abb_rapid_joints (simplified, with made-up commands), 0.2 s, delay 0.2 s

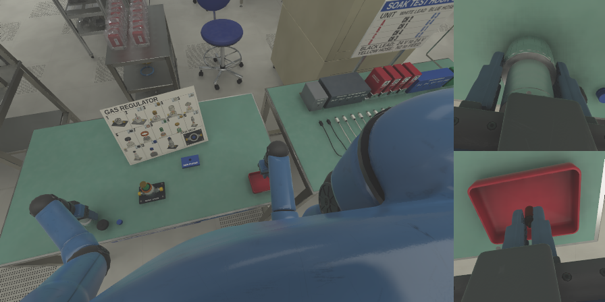R joints 24 -11 105 0 -94 -14, 342 -329 71, 0 0 -100, -17 -99 0, 11. L joints 33 20 61 0 -81 -43, 471 470 35, 0 0 -100, -17 -98 0, 58. Torso joints 828. Base. Camera 91 -25 916, 45 -19 -87, -39 -92 0
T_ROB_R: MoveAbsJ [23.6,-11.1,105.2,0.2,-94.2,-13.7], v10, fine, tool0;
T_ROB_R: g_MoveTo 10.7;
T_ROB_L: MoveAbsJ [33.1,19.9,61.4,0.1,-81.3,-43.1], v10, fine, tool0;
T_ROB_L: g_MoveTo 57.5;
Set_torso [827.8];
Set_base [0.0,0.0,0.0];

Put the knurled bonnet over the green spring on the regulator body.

T_ROB_R: MoveAbsJ [23.7,-11.1,105.2,0.3,-94.2,-13.8], v10, fine, tool0;
T_ROB_R: g_MoveTo 0.0;
T_ROB_L: MoveAbsJ [33.0,18.5,68.6,0.0,-87.1,-37.2], v150, fine, tool0;
T_ROB_L: g_MoveTo 47.6;
